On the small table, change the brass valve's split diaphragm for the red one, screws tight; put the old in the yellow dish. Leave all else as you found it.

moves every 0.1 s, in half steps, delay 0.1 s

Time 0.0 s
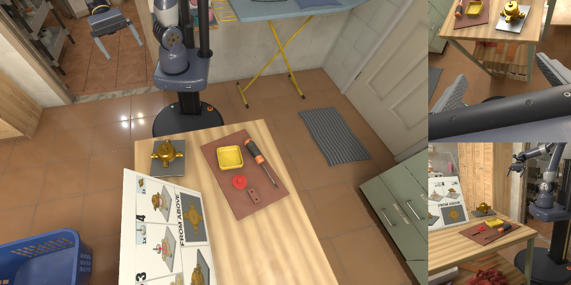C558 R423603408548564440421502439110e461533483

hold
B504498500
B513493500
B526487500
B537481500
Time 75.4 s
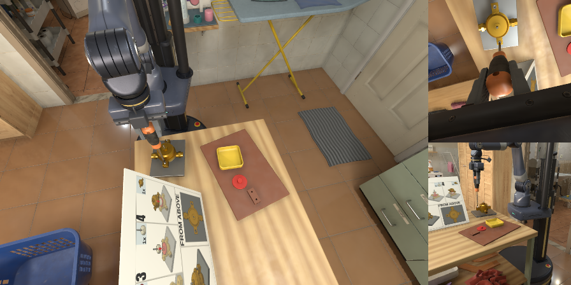C558 R460607322500600498599501512031e433537402

R498510501500512500500
R498508501500456500500
R500502503500410500500
R500502503502392499500
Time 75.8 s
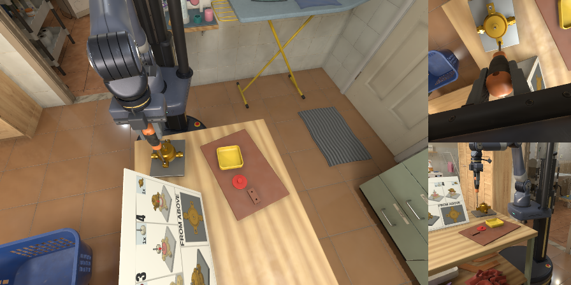C558 R460608322500600498598501519031e433537402

R498502501502388499500
R498502501502386499500
R500502503500388500500
R500502503500388500500
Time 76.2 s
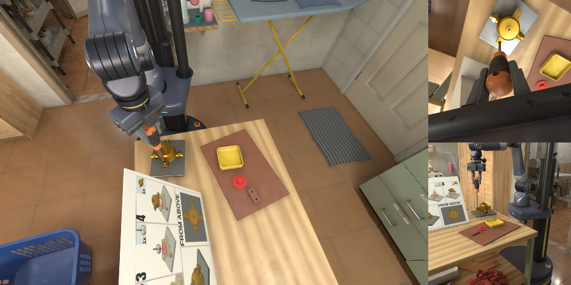C558 R460608322501600498551501586031e433537402

R498502501502388499500
R498502501502388499500
R497502502502388499500
R498502504500386500500
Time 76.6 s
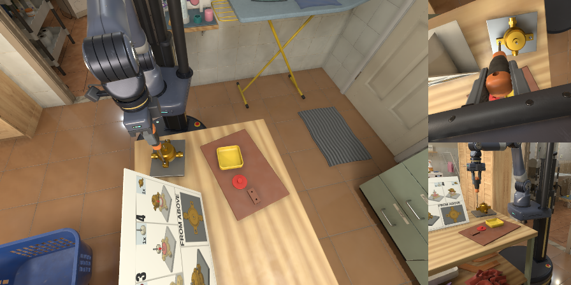C558 R460608322502600500480501598031e433537402

R500502503500386500500
R498502501500388500500
R498502501502394499500
R497502502502434499500
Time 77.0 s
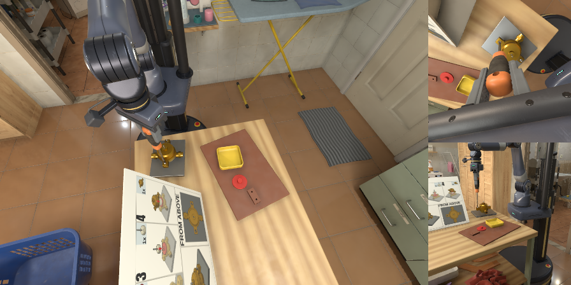C558 R460608322501600501409500541031e433538401

R498502501500476500500
hold
hold
R498500501500506500507
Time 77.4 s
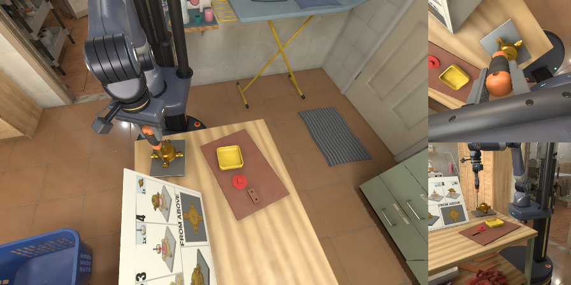C558 R460608322501600502403500523031e433538401

R498494504499510498500
R497482507496506498500
R501468512492502499500
R524456520483494500507
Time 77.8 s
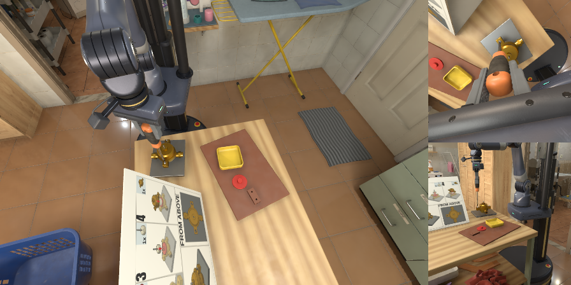C558 R460606323502600500404502527032e433537402

R551454528473484499500
R580474524470478499500
R599500516473476499500
R611516508474474498500
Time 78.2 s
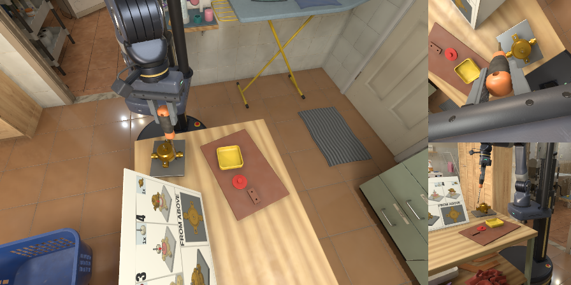C558 R474599327503598480401506514032e432534413

R612522507474472498500
R614526506474472498500
R614526506473474497500
R614526506474474498500
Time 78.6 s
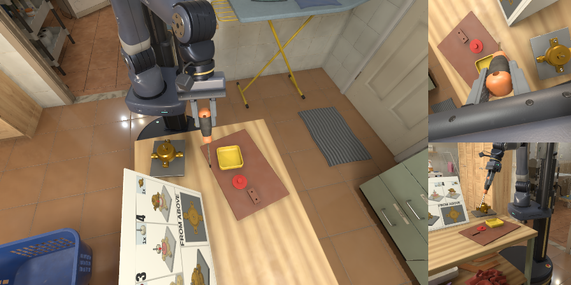C558 R499604328509592463400507493032e438535414

R614524506474472498500
R613526504476474497500
R610530504476474497500
R603542501479476498500
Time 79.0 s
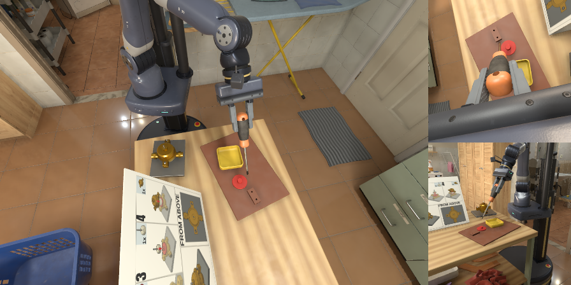C558 R525610330518584449404504472032e449538411

R590554496483478497500
R569556494487484499500
R547550494492488499500
R525544497
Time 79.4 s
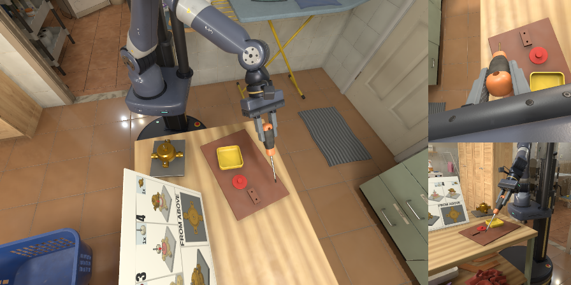C558 R543621329527578443409500458032e461544407

R504542499497498500500
R492542513
R482544527500500500500
R479550537500500500507
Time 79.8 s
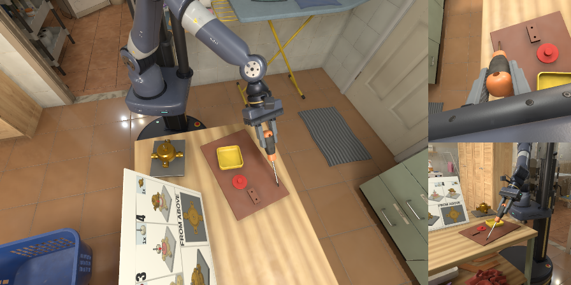C558 R545631331528576442410500456032e465547405

R478560538
R479566537
R482570530
R486564522
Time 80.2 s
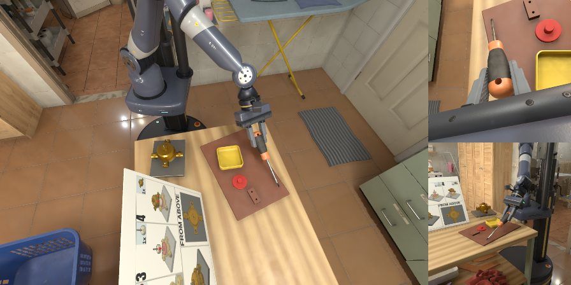C558 R541644339529576442410500456032e466547407

R490554514
R492542510503500500500
R495532506
R496518505
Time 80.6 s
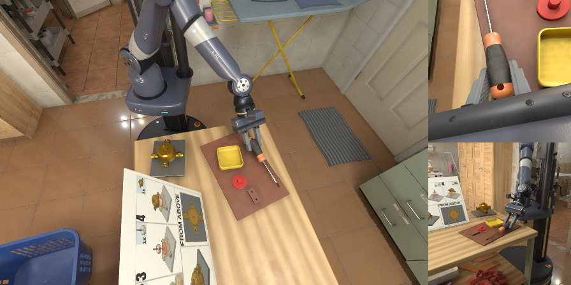C558 R539655341528576442410500456032e470550405

R497506502500500500516
hold
hold
hold
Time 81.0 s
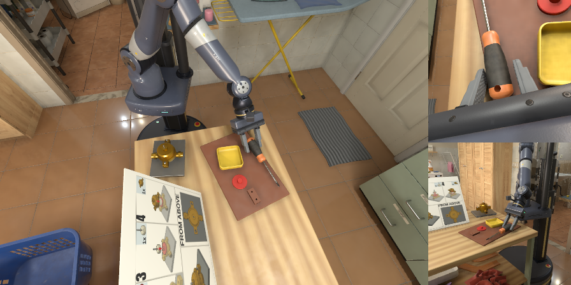C558 R539658342528577442410500456048e472551405

hold
hold
R498482501499500498500
R498462504497500495500
R490440507495502493500
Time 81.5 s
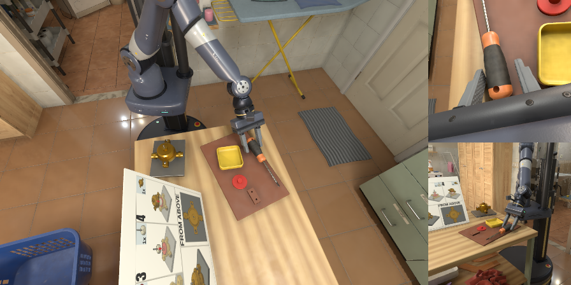C558 R539657342528577442410500456048e471550405

R477428506496504491532
R442438501498510494500
R407456496502520499500
R388468493503524500500
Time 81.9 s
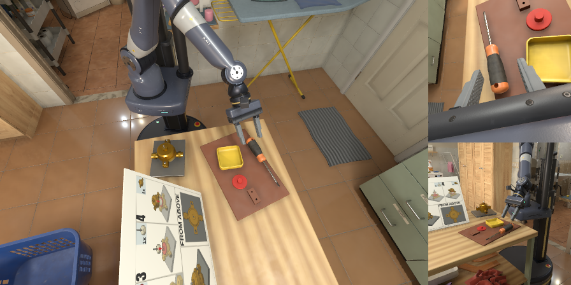C558 R533643343530573439409504460061e461543410

R381476493506526501500
R381480493507526503500
R382482492506526505500
R381482493506526505500
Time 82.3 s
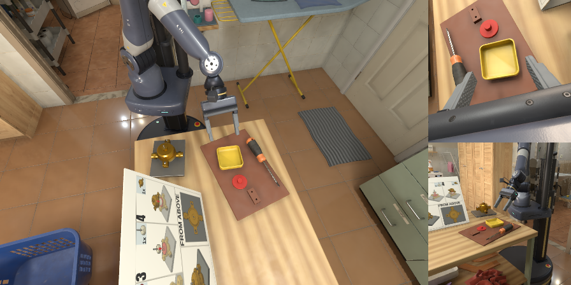C558 R507637341518576437403505478080e446536416

R381482493505528504500
R381480493505528504500
R383480494506526505500
R394484496506522505500
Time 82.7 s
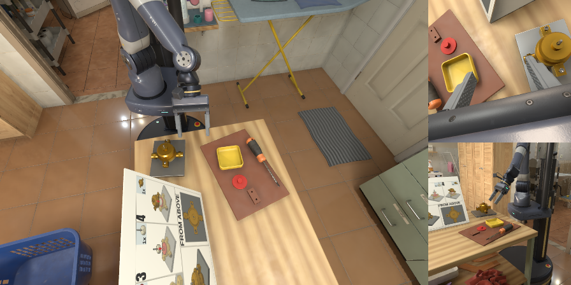C558 R482633340504579438400503498080e433533422

R412486496504520502500
R436490496504514502500
R459492497502510503500
R479496498
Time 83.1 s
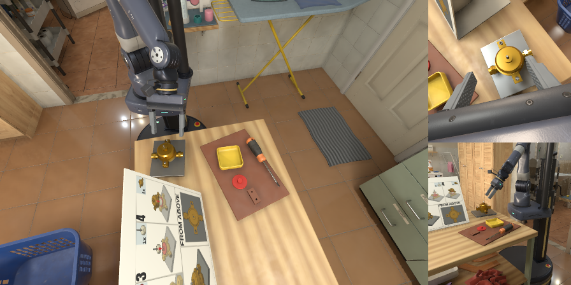C558 R463630339494581442401501511080e426531428

hold
hold
hold
hold
hold
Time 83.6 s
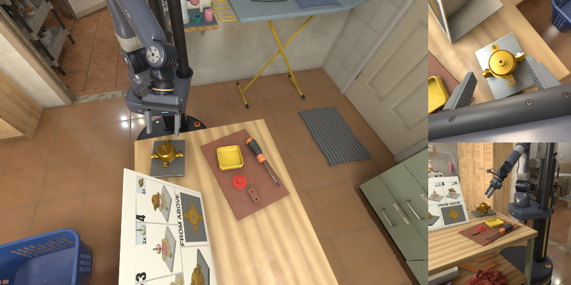C558 R460629338492581442401500514080e426531428

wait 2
R497510492
R497524485
R496536481
R497542478499500498493
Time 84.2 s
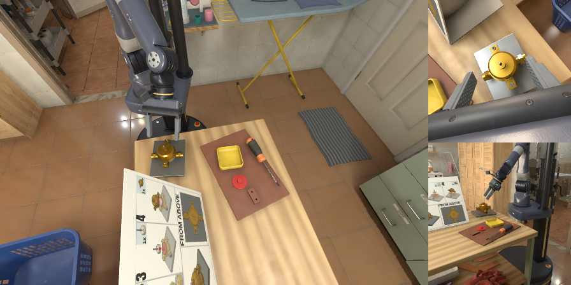C558 R460633336492581442401500514080e428532425

R498540480
R497532485500500500493
R496528491500500500497
R497528495
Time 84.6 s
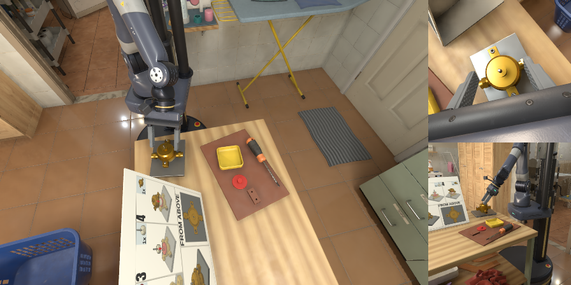C558 R460641332492581442401500514070e432533417

R498526497
R498520497
R499510498
hold
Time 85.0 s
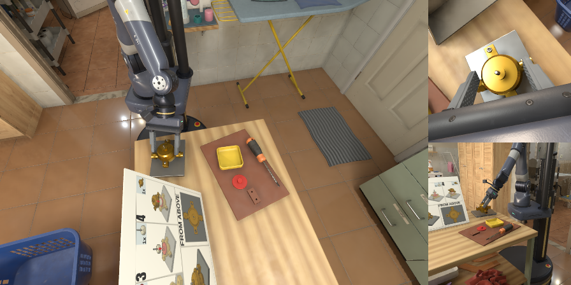C558 R459647331492581442401500514070e435535412

R498500501
R498500501500500500493
hold
hold
R498498501500500500493
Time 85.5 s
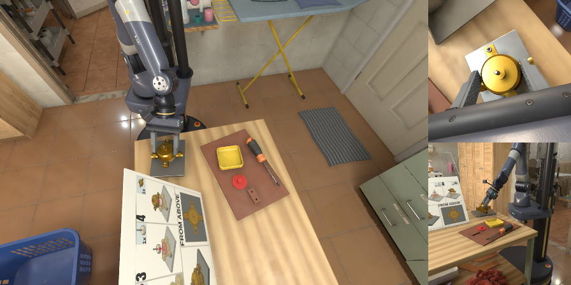C558 R459647331492581442401500514063e435535412

hold
R500498500500500500493
hold
hold
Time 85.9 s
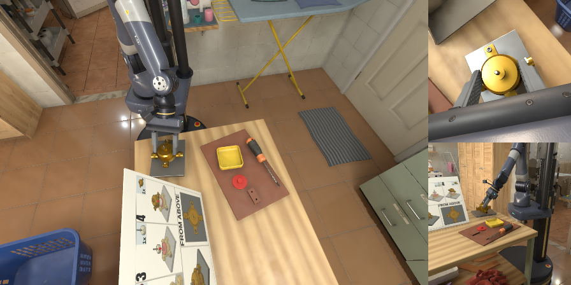C558 R459647331492581442401500514057e435535412

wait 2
R497482500
R497464500
R498442501
R503426500
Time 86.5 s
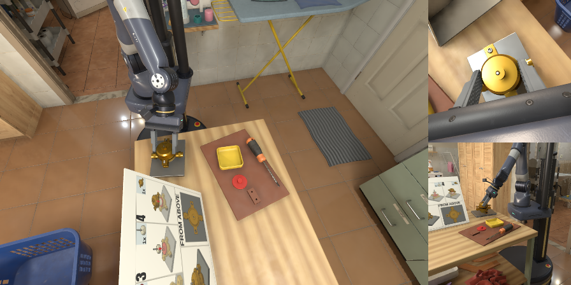C558 R459643331492581442401500514057e434534414

R525430497500496500500
R550448492500494500500
R581474487500492500500
R605496483500490500500
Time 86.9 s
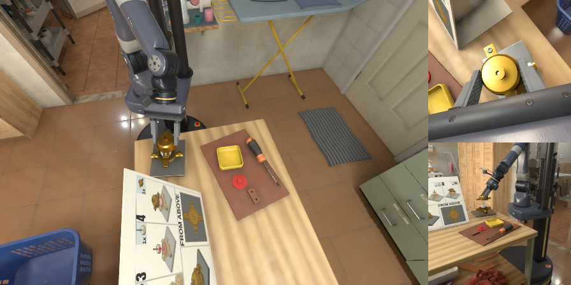C558 R465629330493581442401500512057e430532421

R616506480499488498500
R614506479499488498500
R613504477499488498500
R611506471499486498500
